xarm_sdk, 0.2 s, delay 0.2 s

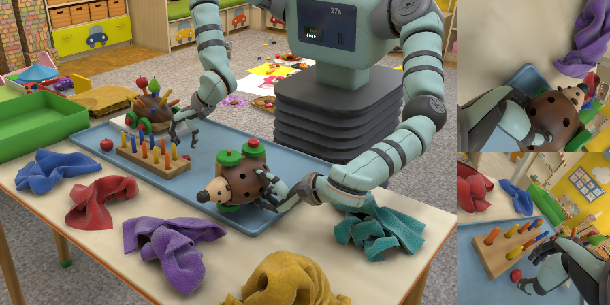R 548 -143 59, 0 0 -100, 26 -97 0, 36, tips 13 15 105, 20 64 105, 6 64 105. L 626 156 87, 10 -98 19, -2 19 98, 34, tips 14 -7 104, 14 -69 105, 6 -38 53. Base. Camera 1278 658 609, -66 -58 -47, -66 75 -1
right.set_servo_cartesian([548.4, -142.8, 59.4, -180.0, -0.1, 15.1])
right.set_gripper_position(379)
right.move_thumb(12.7, 15.1, 104.5)
right.move_index(20.2, 63.6, 105.5)
right.move_middle(5.7, 63.6, 105.0)
left.set_servo_cartesian([625.9, 156.1, 87.3, 78.8, 0.1, 6.1])
left.set_gripper_position(356)
left.move_thumb(13.5, -7.2, 104.4)
left.move_index(13.8, -69.4, 104.9)
left.move_middle(5.6, -37.6, 53.0)
base.move(0.0, 0.0, 0.0)

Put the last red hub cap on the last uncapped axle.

right.set_servo_cartesian([548.4, -141.8, 41.7, -180.0, 0.0, 14.6])
right.set_gripper_position(382)
right.move_thumb(12.9, 15.1, 104.5)
right.move_index(20.1, 63.2, 105.4)
right.move_middle(5.6, 62.8, 105.0)
left.set_servo_cartesian([626.2, 155.7, 87.6, 78.7, -0.3, 6.1])
left.set_gripper_position(195)
left.move_thumb(13.1, -36.1, 98.4)
left.move_index(15.7, -44.9, 101.5)
left.move_middle(5.6, -37.7, 52.9)
base.move(-0.1, 0.1, 0.0)
